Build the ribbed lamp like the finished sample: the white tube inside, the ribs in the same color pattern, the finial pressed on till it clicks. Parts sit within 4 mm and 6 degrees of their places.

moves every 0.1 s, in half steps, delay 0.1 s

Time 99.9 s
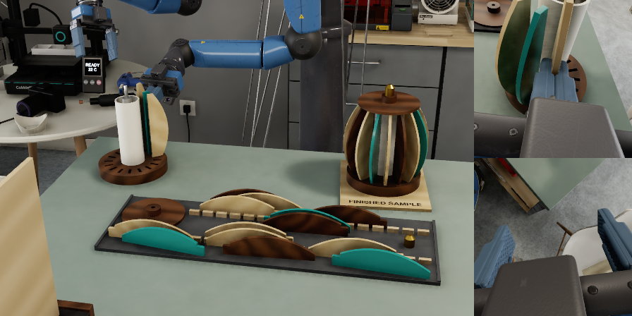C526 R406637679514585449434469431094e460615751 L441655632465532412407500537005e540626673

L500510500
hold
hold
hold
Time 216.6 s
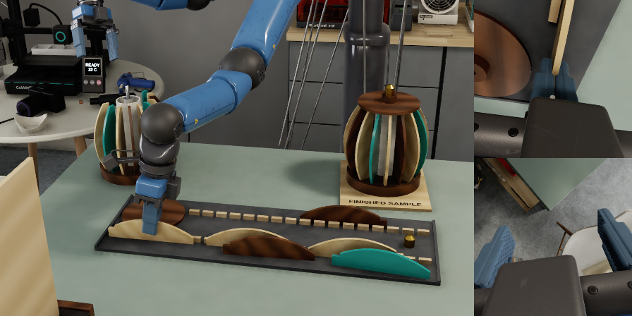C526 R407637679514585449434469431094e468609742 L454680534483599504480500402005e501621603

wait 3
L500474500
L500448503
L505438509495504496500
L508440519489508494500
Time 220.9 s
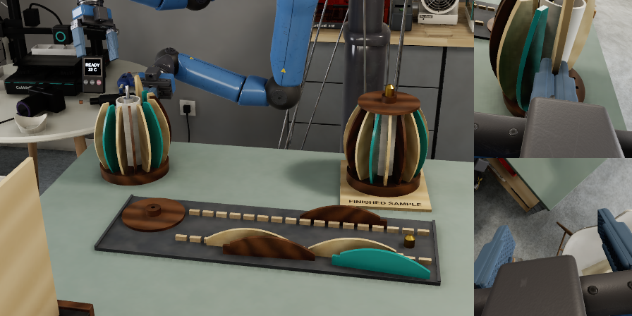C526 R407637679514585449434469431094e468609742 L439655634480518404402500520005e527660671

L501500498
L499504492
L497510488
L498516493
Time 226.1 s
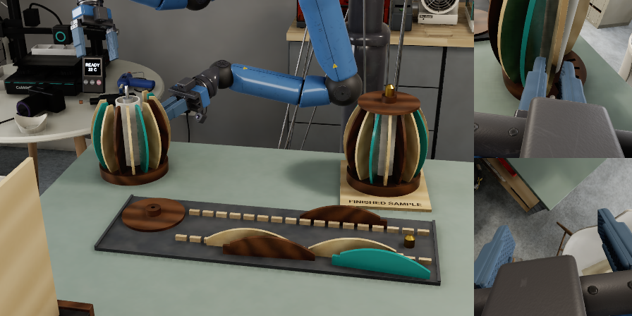C526 R407637679514585449434469431094e468609742 L451661635437521426424503565017e566655663

L526494499511496466500
L523496490510496465500
L524498485510498465500
L526498482511498463500
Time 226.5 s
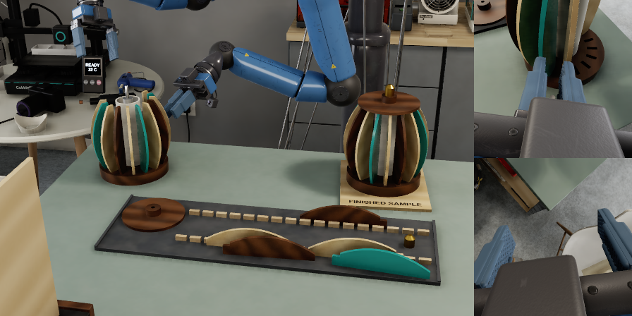C526 R407637679514585449434469431094e468609742 L457659634446542427426517564017e565655663

L527496481511496463500
L527496475511498463500
L524498468511498463500
L522498461511500463500
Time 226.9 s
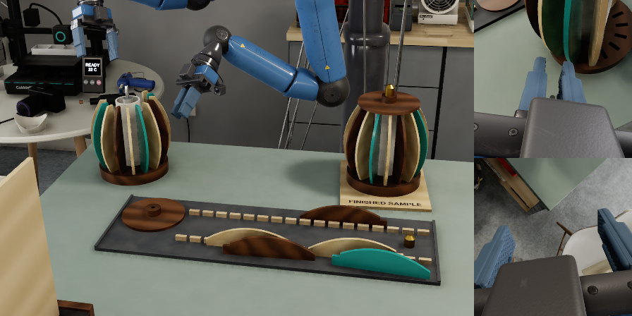C526 R407637679514585449434469431094e468609742 L463659629462561431432532566017e558657668

L523498454512500464500
L528498444512502464500
L537502435512504464500
L549508427512506464500
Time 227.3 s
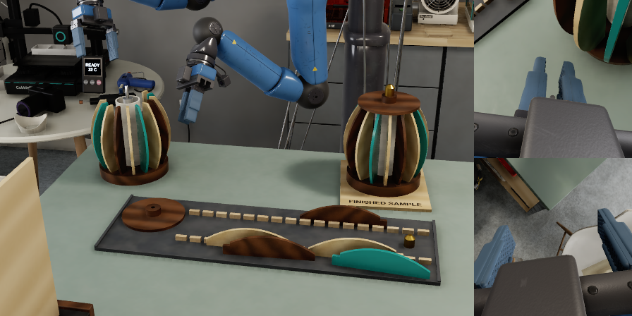C526 R407637679514585449434469431094e468609742 L468659618480575438443543570017e546659671

L561512421512508464500
L571516418513510467500
L575518419510510470500
L578518421511510473500
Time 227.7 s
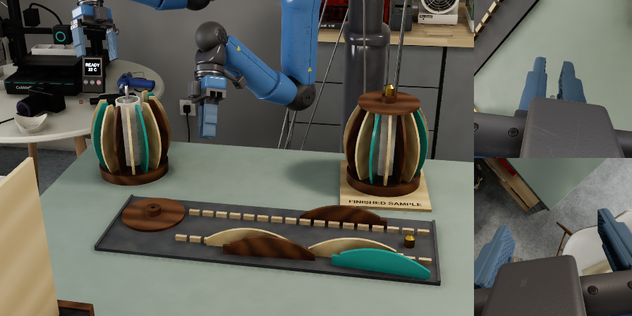C526 R407637679514585449434469431094e468609742 L482662600497584447460548578017e537660670

L580518422511510473500
L581518424511510473500
L582518427511512473500
L583516428512512474500
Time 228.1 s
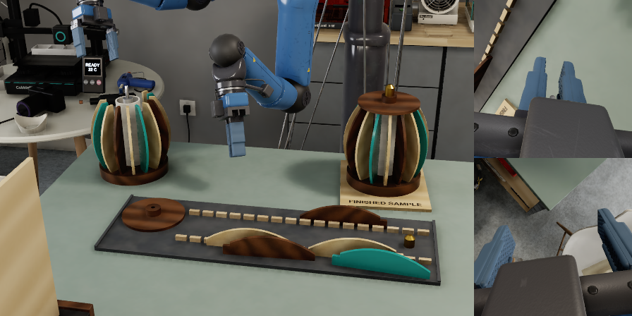C526 R407637679514585449434469431094e468609742 L500666583510588454476547585017e532660665

L586514430512510474500
L588510431512510474500
L590506433514512475500
L591504434517512475500
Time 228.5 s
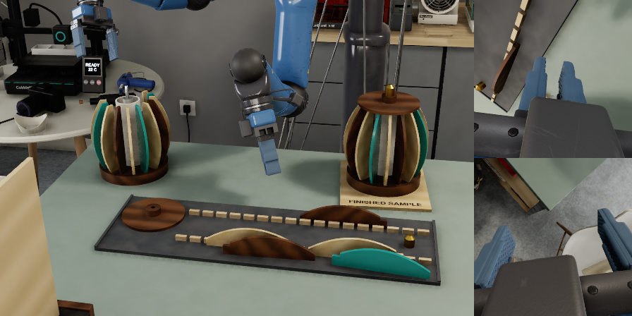C526 R407637679514585449434469431094e468609742 L519669568523590463492540591017e530659655

L593500435517512475500
L593496438518512473500
L593492441521512473500
L592490442524512473500
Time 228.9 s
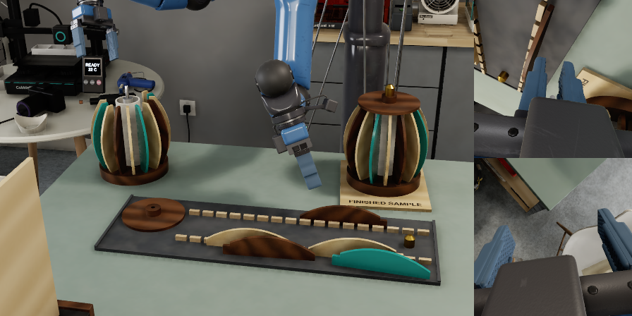C526 R407637679514585449434469431094e468609742 L540669554536589473507526596017e530655641

L589492447525512474500
L577494456523510477500
L562498465520510480500
L540508478513506487500
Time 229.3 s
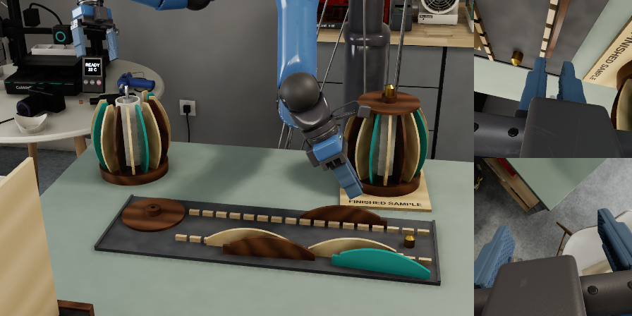C526 R407637679514585449434469431094e468609742 L558667543549586486518506598017e533649626

L517518491505504494500
L504514498501502496500
L500506500
hold
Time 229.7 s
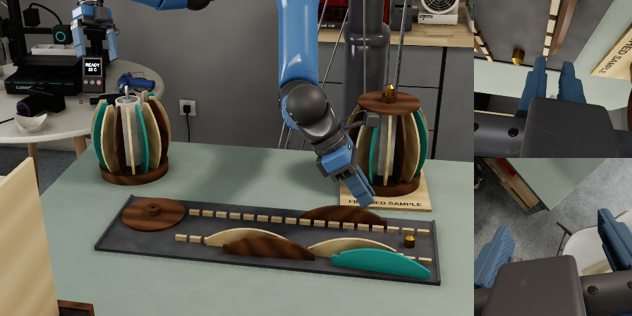C526 R407637679514585449434469431094e468609742 L562670541553584489521500598017e534648623

hold
L502516501
L503532502
L502536501
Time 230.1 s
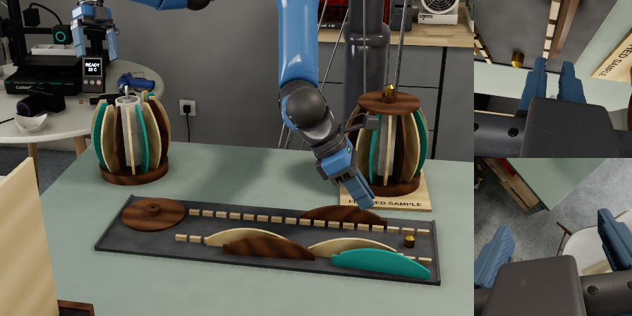C526 R407637679514585449434469431094e468609742 L562673541554584488521500598017e534648624

L500530500
L500516500
hold
hold
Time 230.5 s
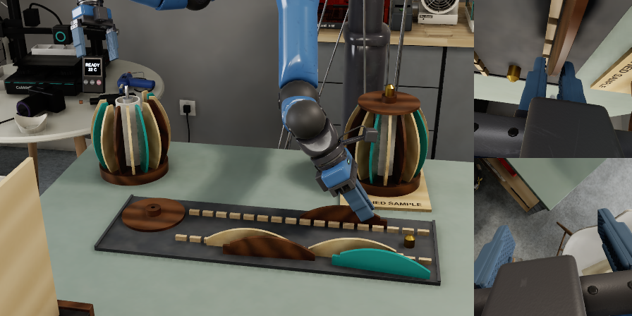C526 R407637679514585449434469431094e468609742 L562678541554584489521500598017e534649625

L500498500500500500483
hold
hold
hold
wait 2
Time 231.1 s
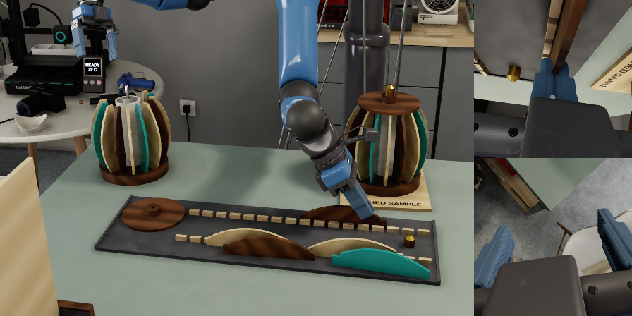C526 R407637679514585449434469431094e468609742 L562678541554584489521500598005e534649625

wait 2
L502474501
L496452505499498502500
L475460516490494510500
L451478531479488517500
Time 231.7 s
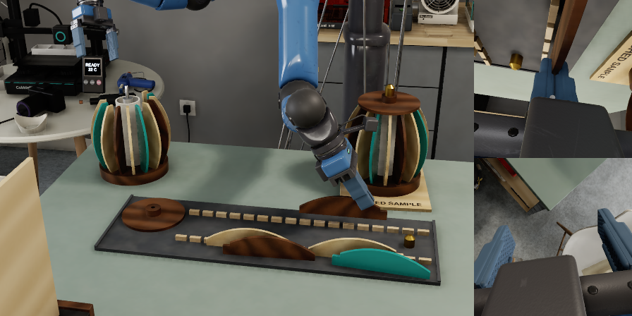C526 R407637679514585449434469431094e468609742 L561671542552584488520502598005e534648624

L436488541475484519500
L427492545476484522500
L425496548475484523500
L424498550475484523500
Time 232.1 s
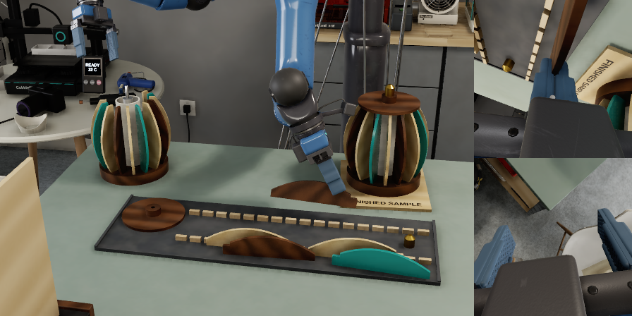C526 R407637679514585449434469431094e468609742 L547669551541588476507523597005e532653634

L420498555476482525500
L418498558479482524500
L415496561481482525500
L414494563479482527500
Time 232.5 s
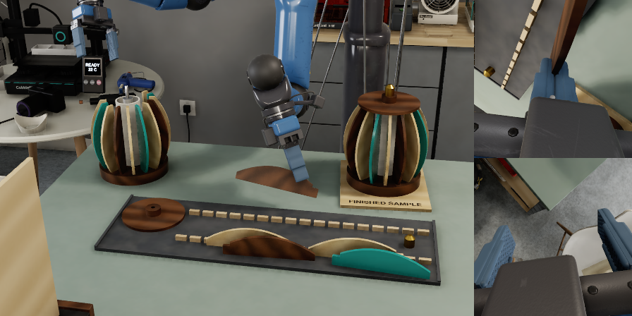C526 R407637679514585449434469431094e468609742 L529668563529589465488540591005e530657648

L413492567481482528500
L413490567484480528500
L415488568485480526500
L416486569485482526500
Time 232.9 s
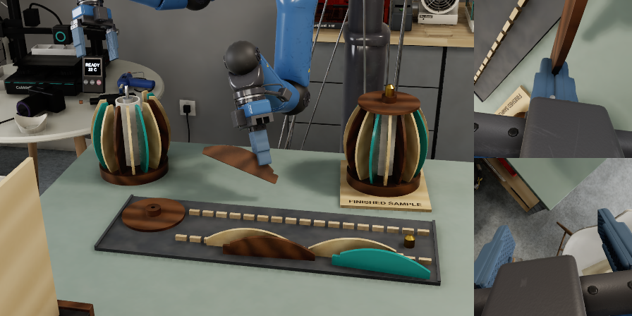C526 R407637679514585449434469431094e468609742 L509666578517588455466548581005e531660661

L418484573486482527500
L420484575486482527500
L423484577485482529500
L429484579487482530500
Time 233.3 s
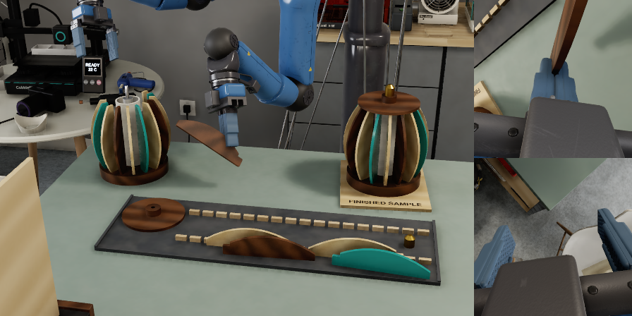C526 R407637679514585449434469431094e468609742 L492662595506584447446548569005e535660668

L434486583487482530500
L443490585487482530500
L451494583487484530500
L458498584490484530500
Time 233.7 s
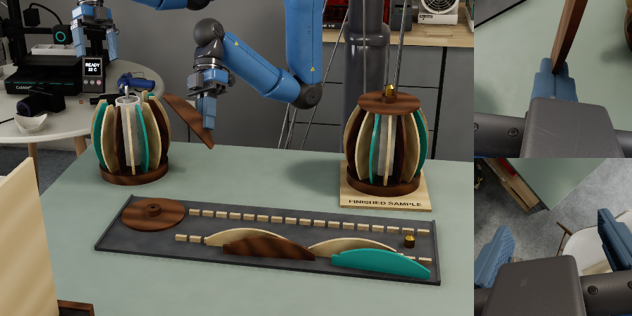C526 R407637679514585449434469431094e468609742 L478660613496578438427540556005e541660671

L461502584490484530500
L458506581488486531500
L450510578488486531500
L440514575488484531500
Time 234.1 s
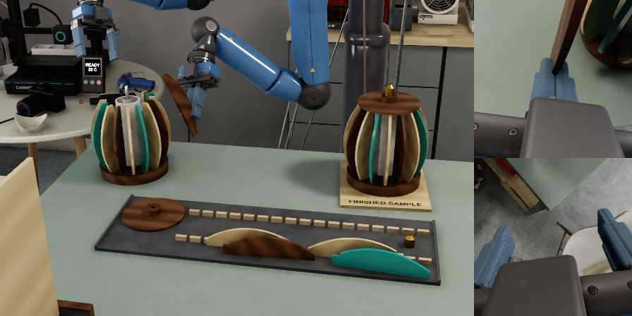C526 R407637679514585449434469431094e468609742 L469660631486570430414525543005e547659669

L426514567487484530500
L413514557487484530500
L408512538488484529500
L414510517492486524500
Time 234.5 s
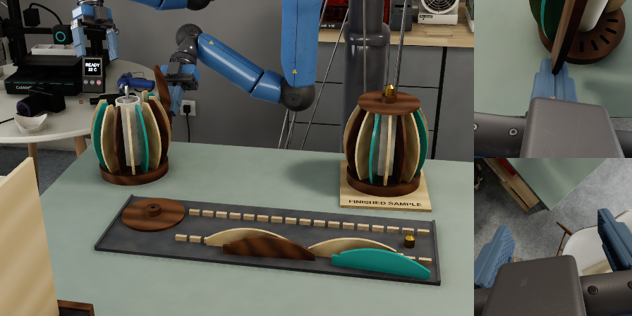C526 R407637679514585449434469431094e468609742 L452663645480559422405508530005e536660668

L442512483496492515500
L470514454
L485514448
L492510458
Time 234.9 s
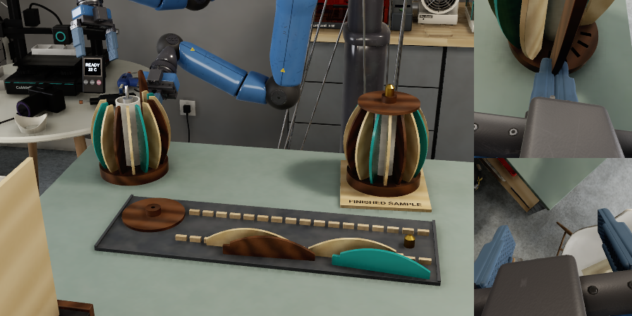C526 R407637679514585449434469431094e468609742 L441666640480555419403500524005e527660671

L497504478
hold
L500500500
hold
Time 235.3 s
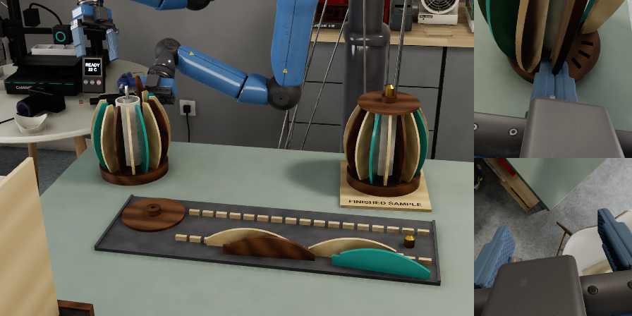C526 R407637679514585449434469431094e468609742 L440667636479555419403500525005e527660670

hold
L499504494
L496510489
L497514490
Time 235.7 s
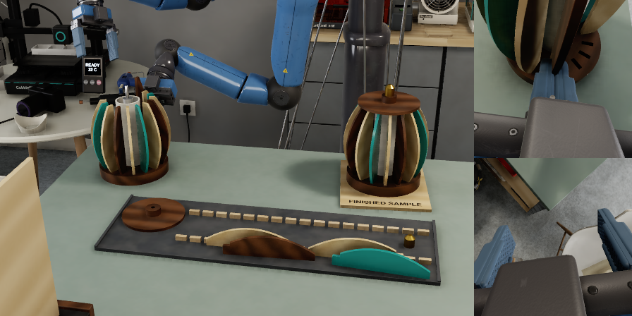C526 R407637679514585449434469431094e468609742 L440668635479555419403500525005e528660670

L500516497
L502516501500502500500
L502514501
L500512500
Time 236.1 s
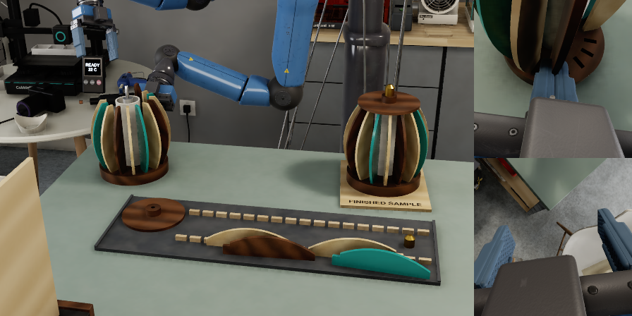C526 R407637679514585449434469431094e468609742 L440672634479555419403500525005e529660670

L500510500
hold
hold
hold
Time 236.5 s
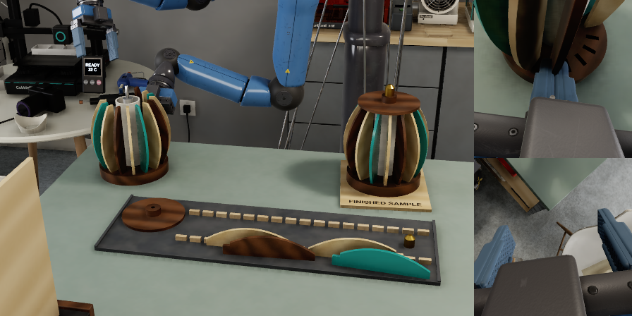C526 R407637679514585449434469431094e468609742 L440673634479555419403500526005e529660670

L502506501
L503510500500504500500
L506508499500510500500
L510502497500516500500
L515502497500524500500
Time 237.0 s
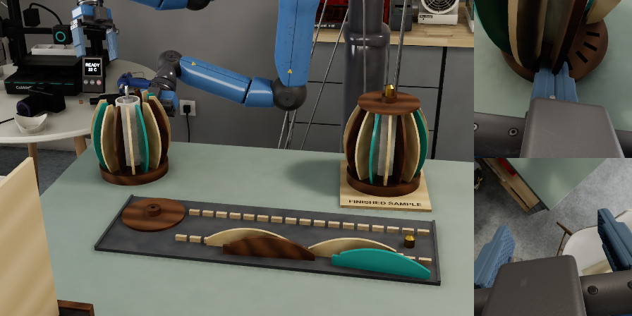C526 R407637679514585449434469431094e468609742 L440675634476555420404500529005e532660669

L518502493500530500500
L516502492500534500500
L515502491500534500500
L513502493500532500500
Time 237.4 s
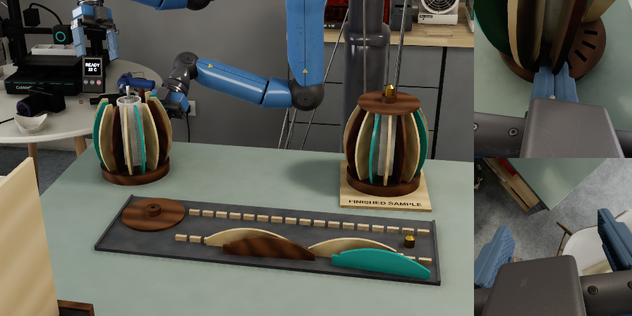C526 R407637679514585449434469431094e468609742 L443675633461555426412500547005e544660668

L512500491500528500500
L508500493500522500500
L504500495502516501500
L500500497502512501500
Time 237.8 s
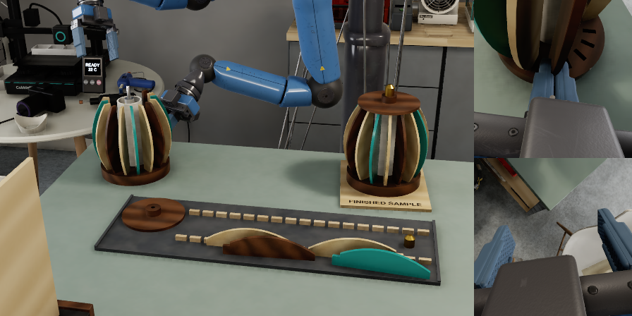C526 R407637679514585449434469431094e468609742 L446675631448555434421501562006e555658668

hold
hold
L498500499500504503500
hold
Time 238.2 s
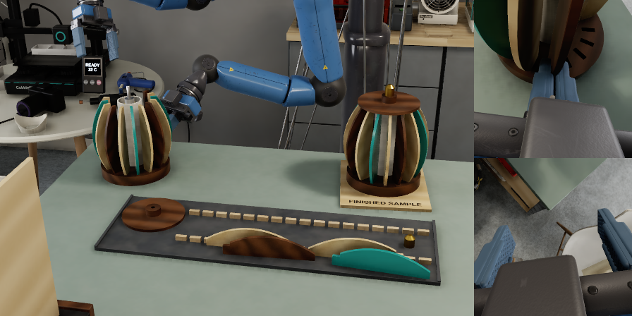C526 R407637679514585449434469431094e468609742 L447675631447555436424501564006e556658669

hold
hold
hold
hold
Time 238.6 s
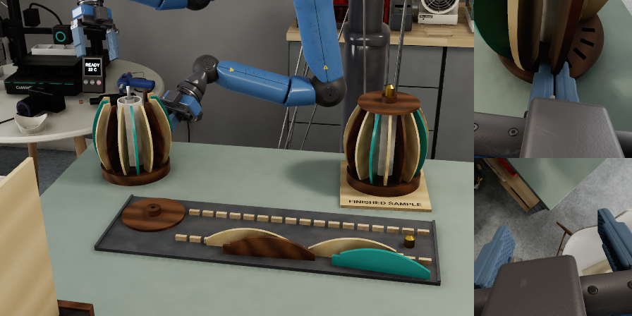C526 R407637679514585449434469431094e468609742 L447675631447555436424501564006e556658669

hold
hold
hold
L497500500500504503511
hold
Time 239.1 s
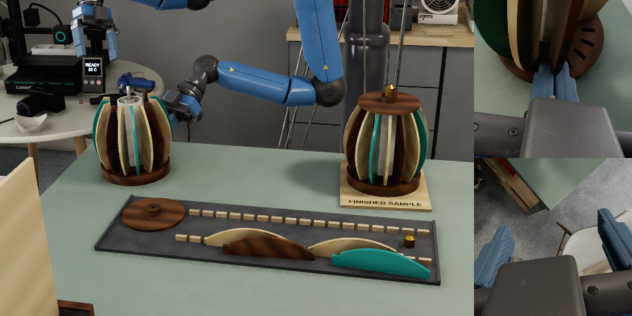C526 R407637679514585449434469431094e468609742 L447675631447555436423501564006e557658669

hold
hold
hold
L508490509
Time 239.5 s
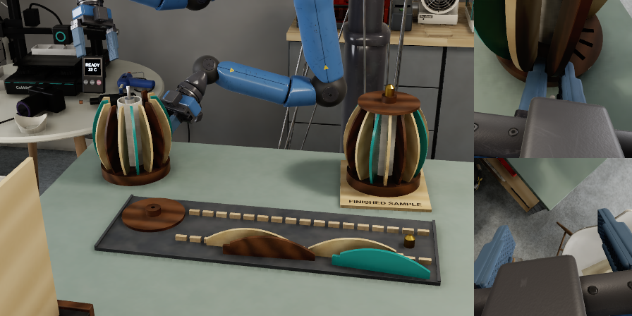C526 R407637679514585449434469431094e468609742 L446675631446555436424500565017e557657669

L520478523
L532468530500500493500
L538458532501500486500
L538460519501500476500
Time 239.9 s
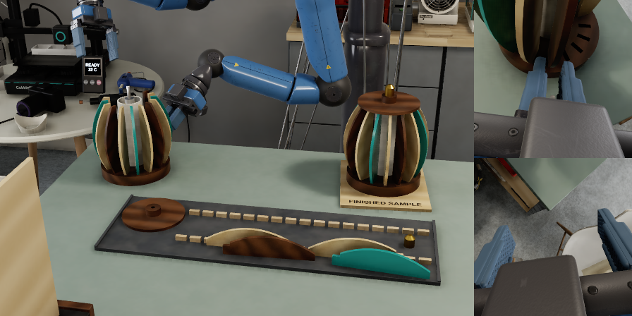C526 R407637679514585449434469431094e468609742 L450671635446556437425501566017e560657667

L536470500500502467500
L532478484501504463500
L534482473504504462500
L534484463504504462500
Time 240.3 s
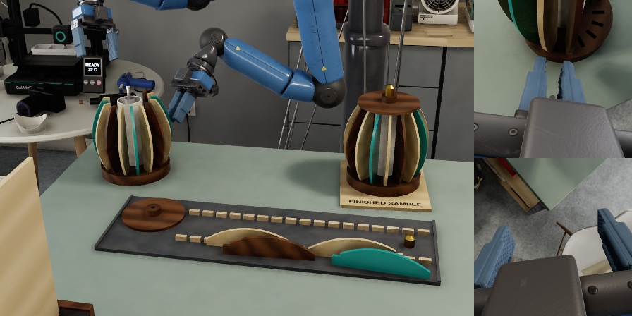C526 R407637679514585449434469431094e468609742 L458664636459567438428518567017e555658667

L534488453504506462500
L535492438505508464500
L534496426507510465500
L529500414507512468500
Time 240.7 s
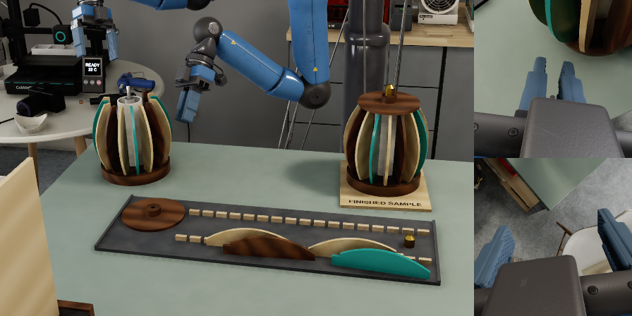C526 R407637679514585449434469431094e468609742 L466661625476578443439534572017e546659670

L523504404508514470500
L521508397509516475500
L519512396510516477500
L519514396509516479500
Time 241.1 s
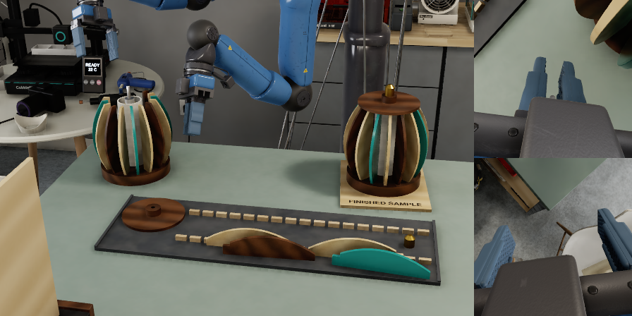C526 R407637679514585449434469431094e468609742 L471662605489586450456540580017e533660667

L521516397509516482500
L521516397509516485500
L521516397511518486500
L524514397512518484500
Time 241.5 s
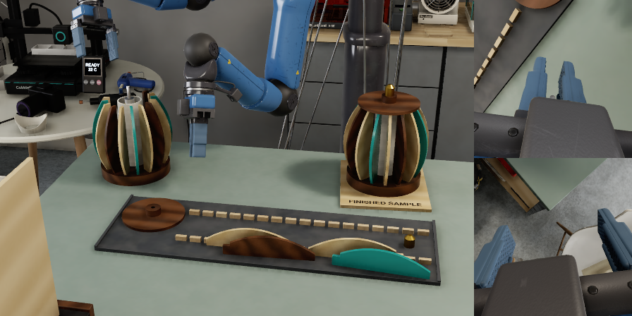C526 R407637679514585449434469431094e468609742 L476666582495591459472539588017e523658655

L524512397512518484500
L525510398514518485500
L530508399514518485500
L531504400517520485500
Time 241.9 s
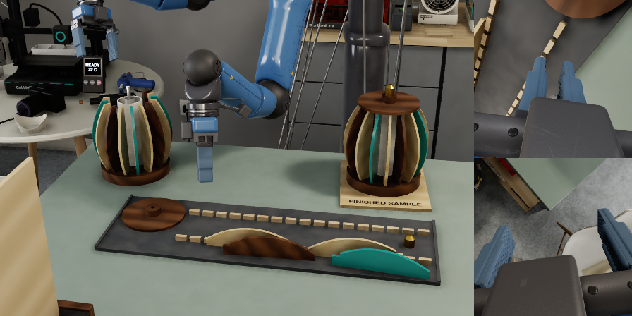C526 R407637679514585449434469431094e468609742 L482668560501595469489531594017e517652637

L533502402519522485500
L535496408521522483500
L537492415523522483500
L534494430522520484500
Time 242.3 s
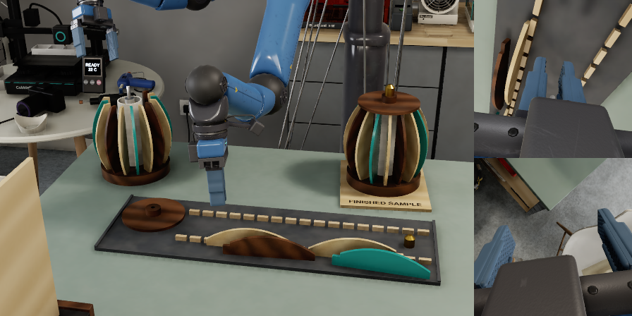C526 R407637679514585449434469431094e468609742 L489669538508598483508516598017e513640617

L527500448517516488500
L516510469512510491500
L508520486
L502518497501502498500
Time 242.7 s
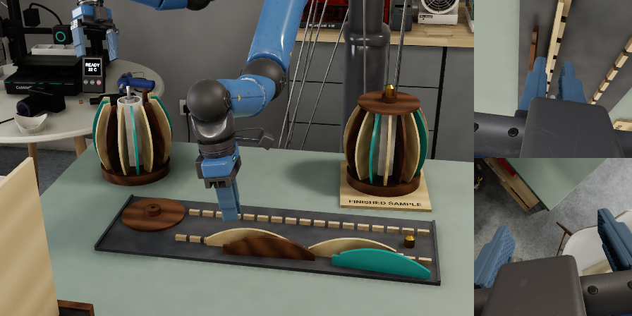C526 R407637679514585449434469431094e468609742 L495669526516599496521501598017e512627603

hold
hold
hold
hold
hold
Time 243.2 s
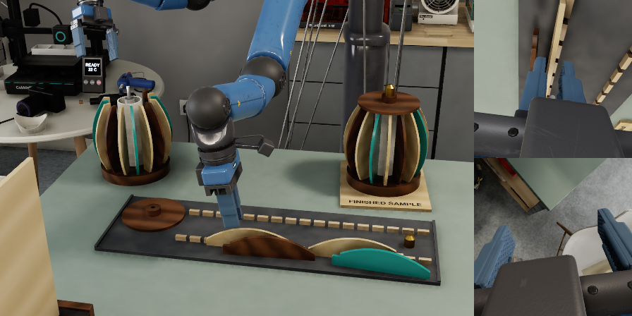C526 R407637679514585449434469431094e468609742 L496672526517598496521500598017e512627602

L502520501
L502542501500498500500
L502546501
L500536500
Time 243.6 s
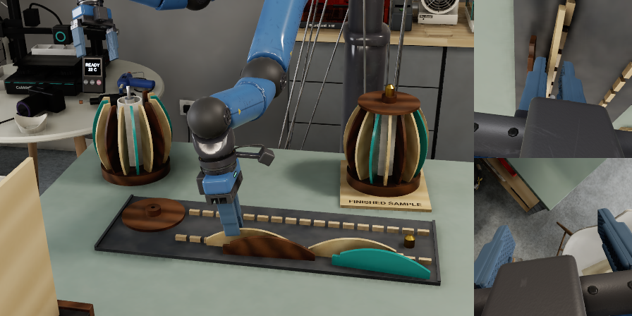C526 R407637679514585449434469431094e468609742 L496678526517598497521500598017e512627603

L500522500
hold
hold
L500498500500500500483
hold
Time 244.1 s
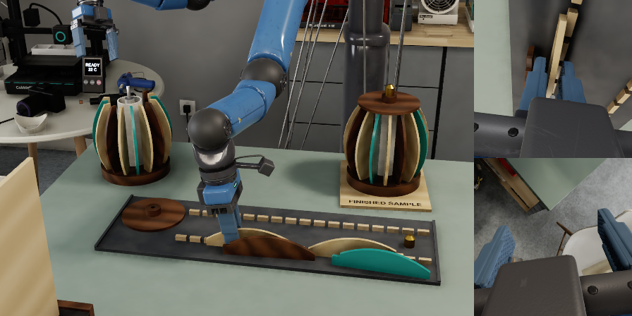C526 R407637679514585449434469431094e468609742 L496682526517598497521500598017e512628603

hold
hold
hold
hold
